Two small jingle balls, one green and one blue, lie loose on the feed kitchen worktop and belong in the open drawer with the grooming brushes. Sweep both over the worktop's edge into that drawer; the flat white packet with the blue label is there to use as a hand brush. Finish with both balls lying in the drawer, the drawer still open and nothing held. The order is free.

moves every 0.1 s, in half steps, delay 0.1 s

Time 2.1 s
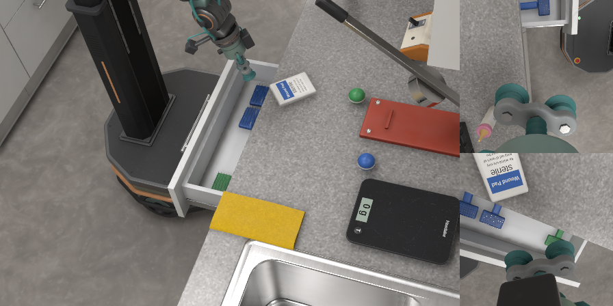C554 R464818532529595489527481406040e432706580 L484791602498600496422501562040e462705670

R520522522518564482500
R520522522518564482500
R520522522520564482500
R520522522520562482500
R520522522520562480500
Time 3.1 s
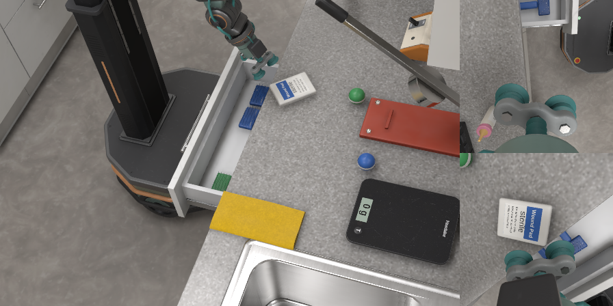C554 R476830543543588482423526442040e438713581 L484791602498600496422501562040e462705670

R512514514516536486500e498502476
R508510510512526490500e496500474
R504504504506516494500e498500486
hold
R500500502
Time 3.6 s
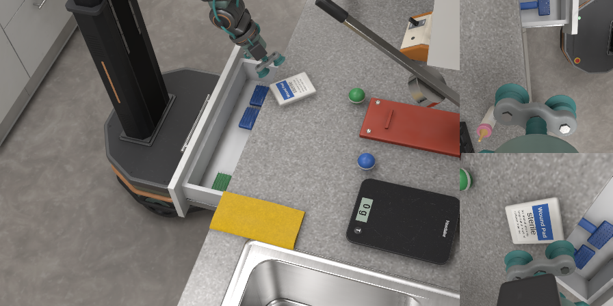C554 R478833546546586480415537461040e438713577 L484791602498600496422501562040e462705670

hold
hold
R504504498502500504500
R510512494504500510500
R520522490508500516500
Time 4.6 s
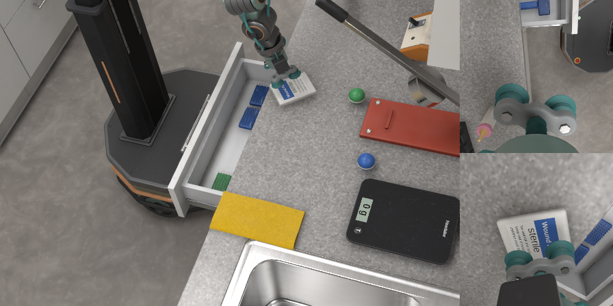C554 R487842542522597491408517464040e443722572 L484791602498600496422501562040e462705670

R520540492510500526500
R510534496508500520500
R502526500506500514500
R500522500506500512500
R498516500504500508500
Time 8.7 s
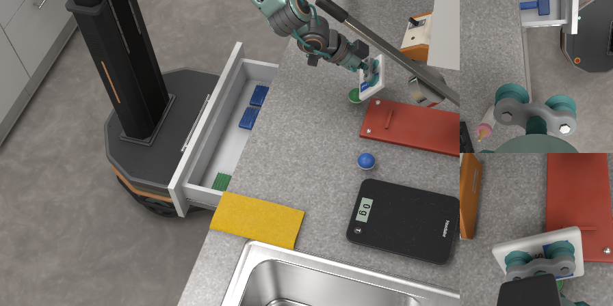C554 R540830530573568491490498401000e452744567 L484791602498600496422501562040e462705670

R510538498500502496500
R498524500
hold
hold
hold
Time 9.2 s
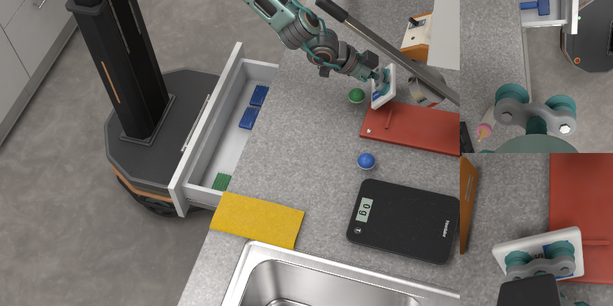C554 R545837530576564491489499401000e454753565 L484791602498600496422501562040e462705670

R492500500
R484500500498502502500
R480500502
R480500502
R480500502
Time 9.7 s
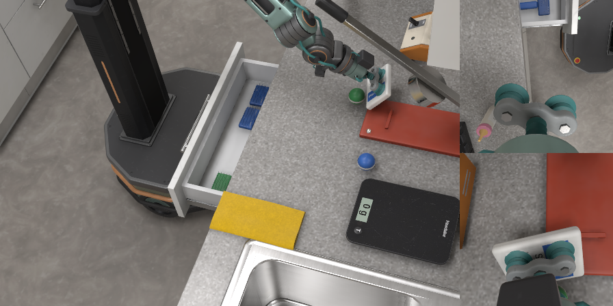C554 R542837530575565489488498401000e454751566 L484791602498600496422501562040e462705670

R478500502
R472502502
R468502504500498502500
R464504506500496506500
R458510506502492512500
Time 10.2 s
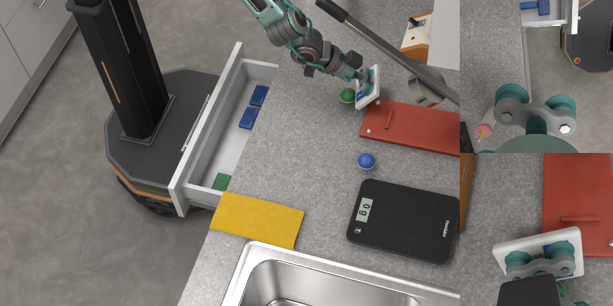C554 R534837531575566490489497401000e453745567 L484791602498600496422501562040e462705670

R452514504502492516500
R446514504502492518500e498484508
R440516507500492518500
R434514507500494516500
R430508505500496510500
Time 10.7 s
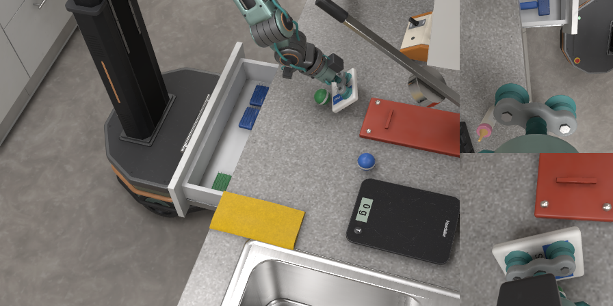C554 R521841532566575495496497400000e452742568 L484791602498600496422501562040e462704670

R426502503500496504500
R424500501
R426500499502498500500
R426502499
R428502499
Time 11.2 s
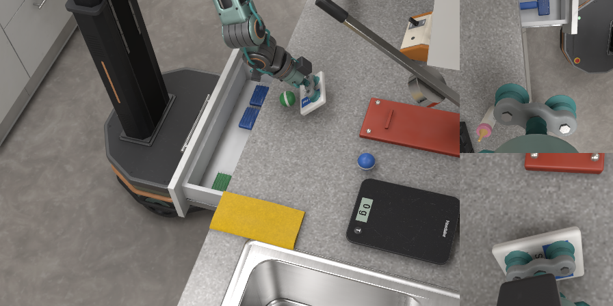C554 R499841533564577497499497400000e449734567 L484791602498600496422501562040e462705670

R432500499
R438500501
R446500500
R452502498
R460500498
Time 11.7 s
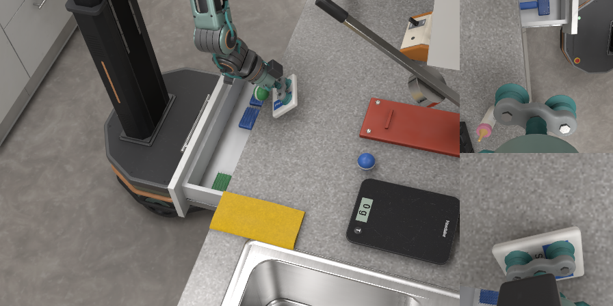C554 R485841532564577497499497400000e446732563 L484791602498600496422501562040e462705670

R466500500
R480500500
hold
hold
hold
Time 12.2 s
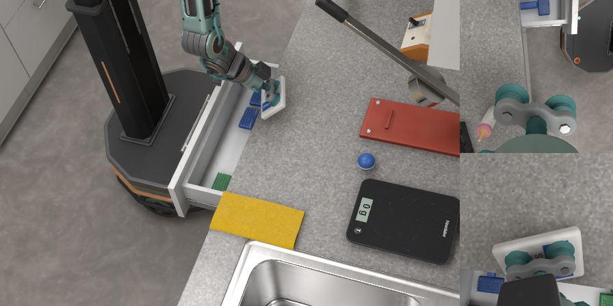C554 R479842532564577497499497400000e444731560 L484791602498600496422501562040e462704670

hold
hold
hold
hold
hold
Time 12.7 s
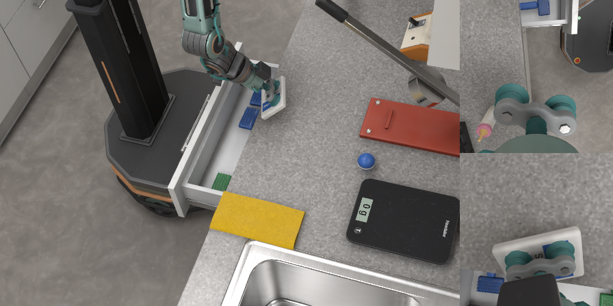C554 R479842532564577497499497400000e444731560 L484791602498600496422501562040e462704670

hold
hold
hold
hold
hold
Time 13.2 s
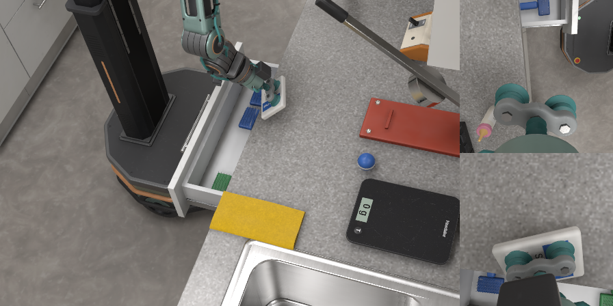C554 R479842532564577497499497400000e444731560 L484791602498600496422501562040e462704670

hold
hold
hold
hold
hold
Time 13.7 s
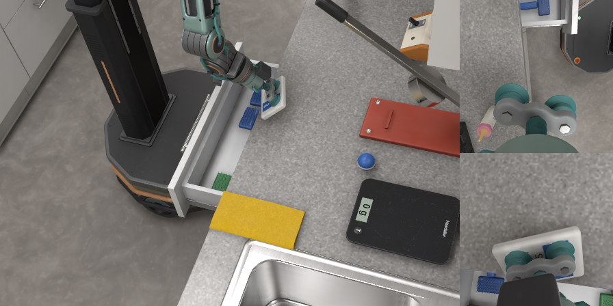C554 R479842532564577497499497400000e444731560 L484791602498600496422501562040e462704670

hold
hold
hold
hold
hold
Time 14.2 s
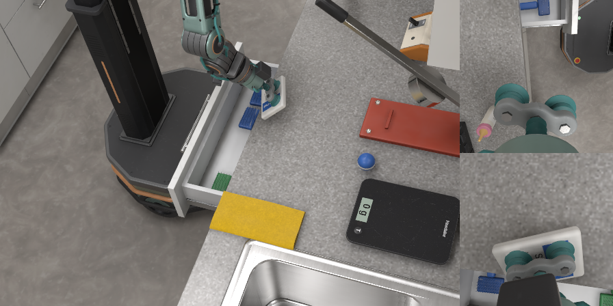C554 R479842532564577497499497400000e444731560 L484791602498600496422501562040e462704670

hold
hold
hold
hold
hold
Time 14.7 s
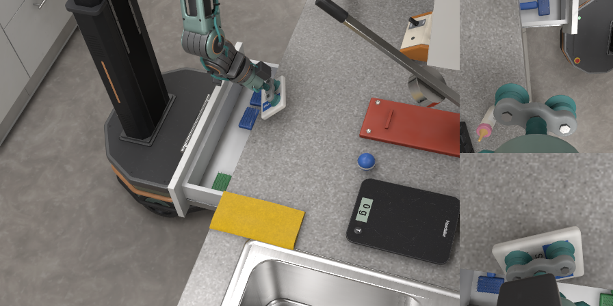C554 R479842532564577497499497400000e444731560 L484791602498600496422501562040e462704670

hold
hold
hold
hold
hold
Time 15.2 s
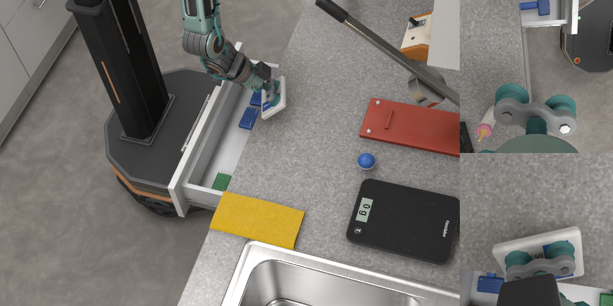C554 R479842532564577497499497400000e444731560 L484791602498600496422501562040e462704670

hold
hold
hold
R500480500
R502460498498502498500
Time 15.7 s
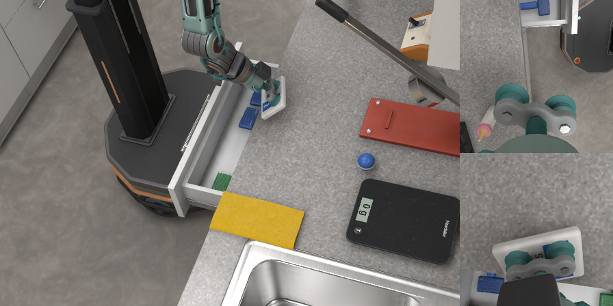C554 R479841532564577497499498400000e444731560 L484791602498600496422501562040e462704670

R512444488498508494500e488464526
R528440474498512492500e488466526
R552454454498514492500
R567474433498516492500
R577488421498518490500
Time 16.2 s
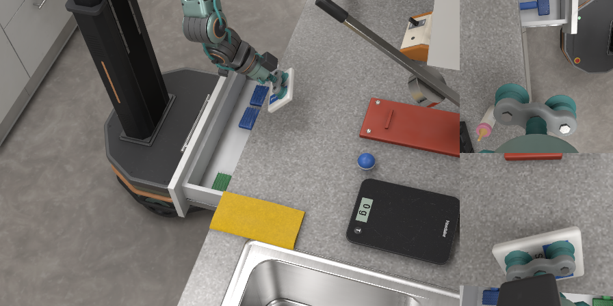C554 R488828523567573489488496401000e442724564 L484791602498600496422501562040e462705670

R579492419496518490500
R579492421496518488500
R577492423498518488500
R577492423498518488500
R577494423498518488500
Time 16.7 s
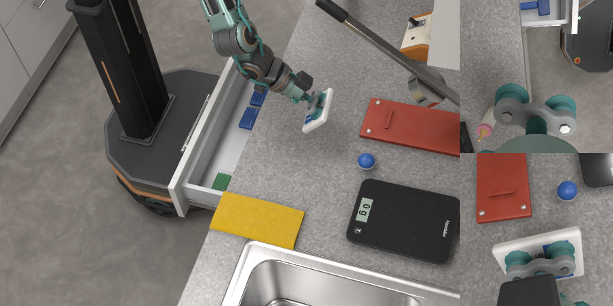C554 R509826503571566477473497404000e444733557 L484791602498600496422501562040e462705671

R581496423498516486500
R585498429496514484500
R591504439494510480500
R596510449492506478500
R598518457492502478500
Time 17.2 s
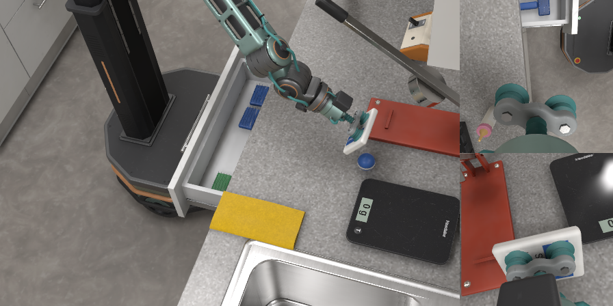C554 R532826486577555468463498407000e446752547 L484791602498600496422501562040e462705671

R590526465492500480500
R556540478494500486500
R522548490496500492500
R504548498
R498540502
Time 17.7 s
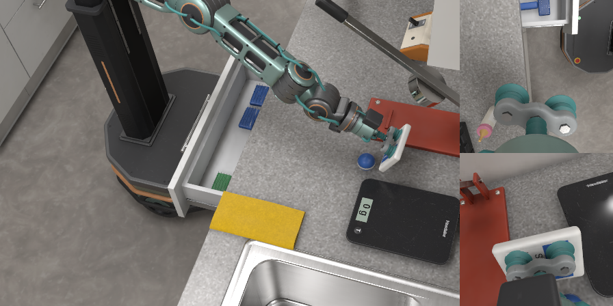C554 R545834481582546466462498407000e445775542 L484791602498600496422501562040e462705670

R498524502
hold
hold
R500502500
hold
hold
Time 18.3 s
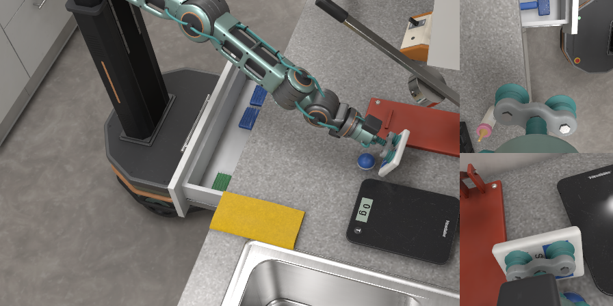C554 R544838482582545466462498407000e444782541 L484791602498600496422501562040e462705670

R494502502
R486502504
R484498506
R482500508500500504500
R482500508
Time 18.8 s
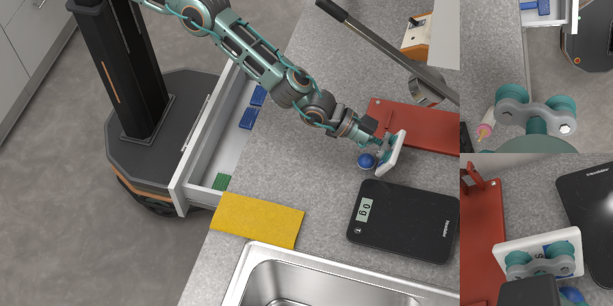C554 R542838482582545466462498407000e445775543 L484791602498600496422501562040e462705670

R480500508502502504500
R476502508502502506500
R470502508502502506500
R464502504504504506500
R458502500504510508500
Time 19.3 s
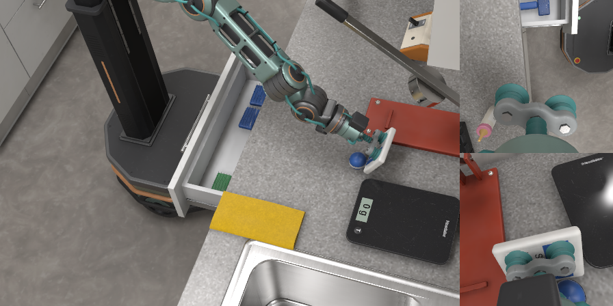C554 R536839484580549465461498408000e447767545 L484791602498600496422501562040e462705670

R450502498504514510500e506454522
R444502500504516510500e506454520
R438502507506516512500
R434504513506514512500
R432504519506512512500
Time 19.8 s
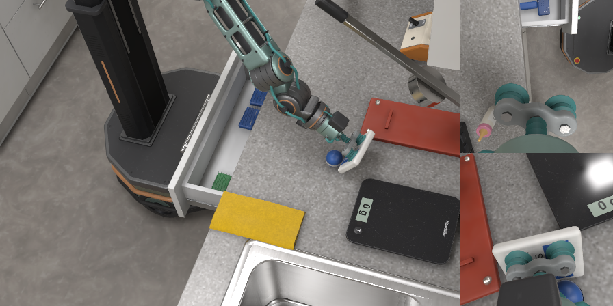C554 R521839485570558458450498413000e447752549 L484791602498600496422501562040e462705670

R436504527506510512500
R438504533508508514500
R438506535508506514500
R440506537508504512500
R440506537508502512500
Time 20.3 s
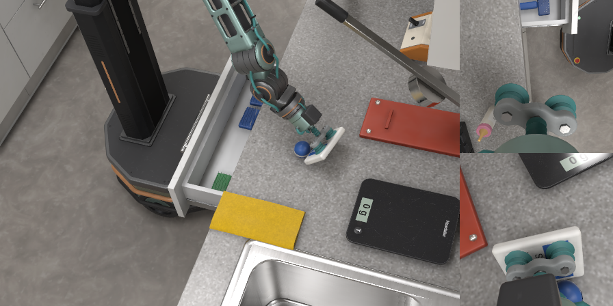C554 R505840492561566457445497417000e446743553 L484791602498600496422501562040e462705670

R440504537508500512500
R440504539508500512500
R442504538506500510500e498474522
R442504538504500508500e496476516
R444502536e494478512
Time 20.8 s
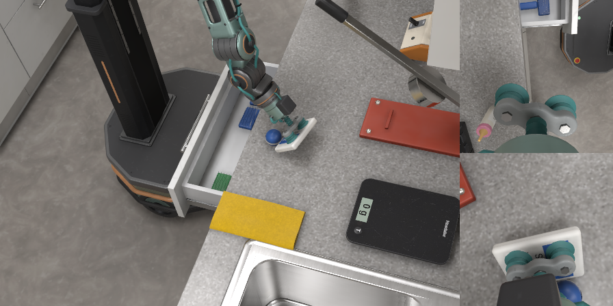C554 R490841501554574460444496417000e445734558 L484791602498600496422501562040e462705670

R448502532e494482510
R454502528e496486508
R460500524e496488506
R466500520e498490506
R472500516
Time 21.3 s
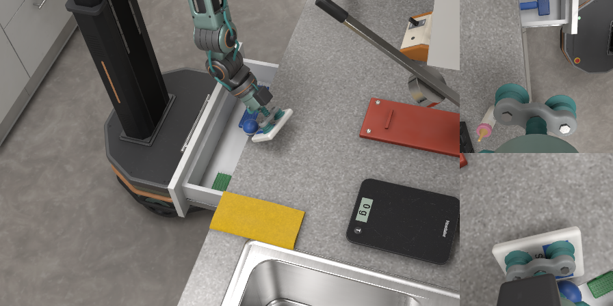C554 R476841510553575461444496417000e444729560 L484791602498600496422501562040e462705670

R482500510
hold
R500502500
hold
hold
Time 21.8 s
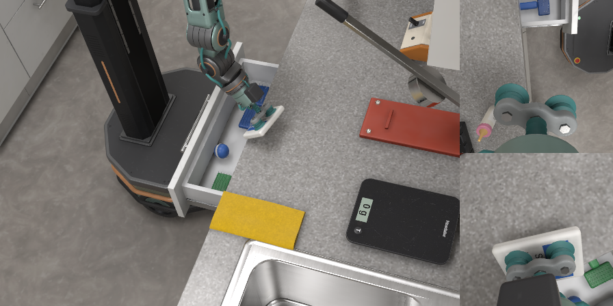C554 R472841512553576461444496417000e443728561 L484791602498600496422501562040e462705670

hold
hold
hold
hold
hold
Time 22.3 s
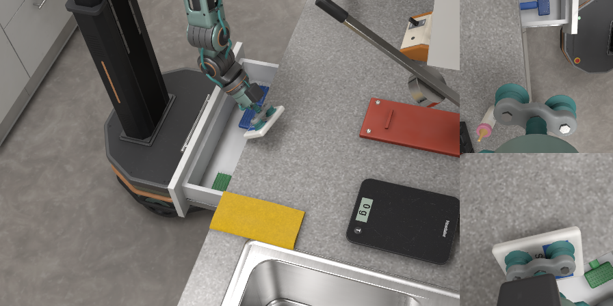C554 R472841512553576461444496417000e443728561 L484791602498600496422501562040e462705670

hold
hold
hold
hold
hold
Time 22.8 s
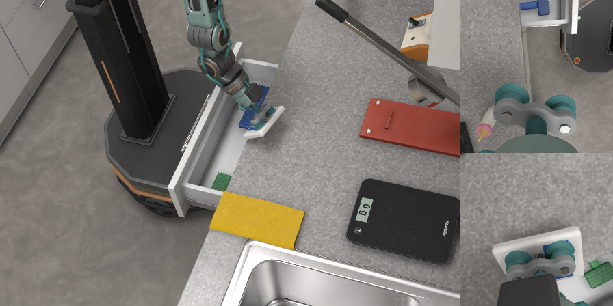C554 R472841512553576461444496417000e443728561 L484791602498600496422501562040e462705670

hold
hold
hold
hold
hold
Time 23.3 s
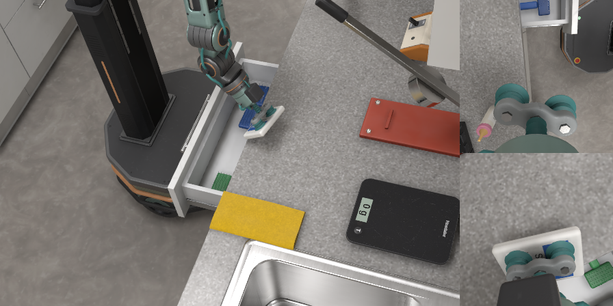C554 R472842512553576461444496417000e443728561 L484791602498600496422501562040e462705670

hold
hold
hold
hold
hold
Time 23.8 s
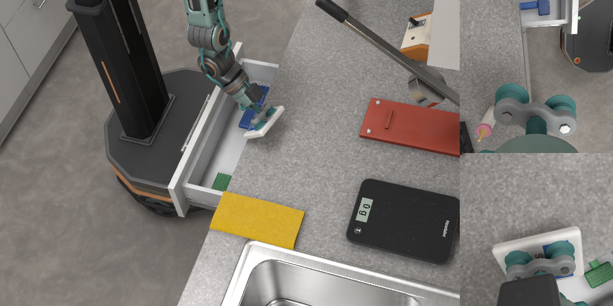C554 R472842512553576461444496417000e443728561 L484791602498600496422501562040e462705670

hold
hold
hold
hold
hold
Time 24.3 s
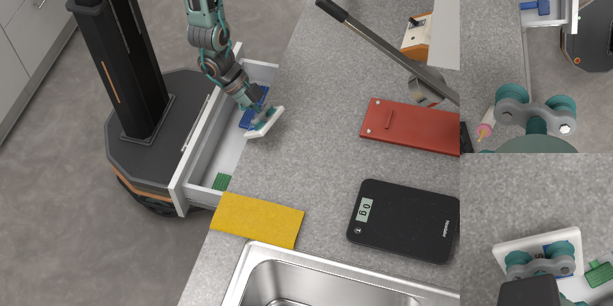C554 R472842512553576461444496417000e443728561 L484791602498600496422501562040e462705670

hold
hold
hold
hold
hold
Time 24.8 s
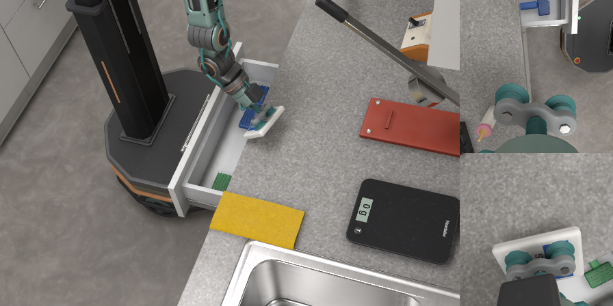C554 R472842512553576461444496417000e443728561 L484791602498600496422501562040e462705670

hold
hold
hold
hold
R500480500504502500500
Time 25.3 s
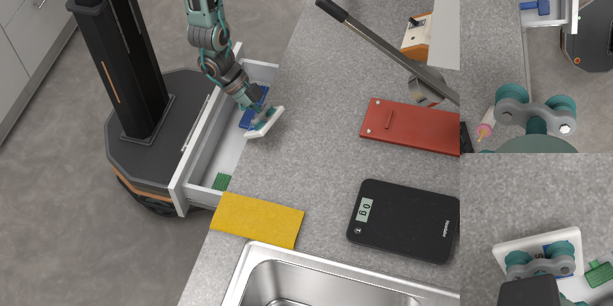C554 R472842512553576461444496417000e443728561 L484791602498600496422501562040e462705670

R502460502508504502500
R508454514516510504500
R514462528522518508500
R522480540526522510500
R528496546528524510500
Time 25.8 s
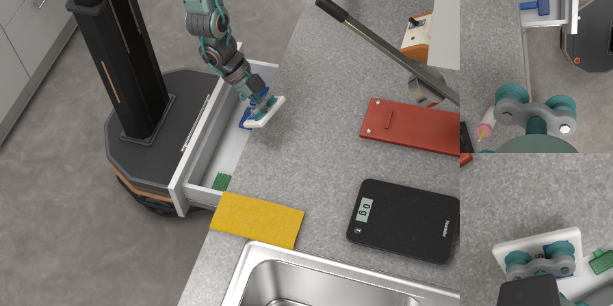C554 R474833515548581465438503421000e439720564 L484791602498600496422501562040e462705670

R530508548528526512500
R528512550526526512500
R528512550526526512500
R528512552524528512500
R528514550524528514500
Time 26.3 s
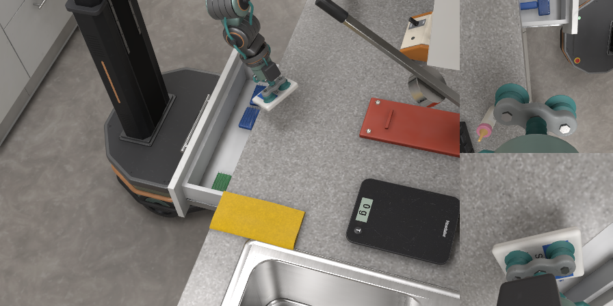C554 R482835529531593478420513442000e440718570 L484791602498600496422501562040e462705670

R530518548522526516500
R528524542522524520500
R526532534520522524500
R522544520518514528500
R516550506514506528500
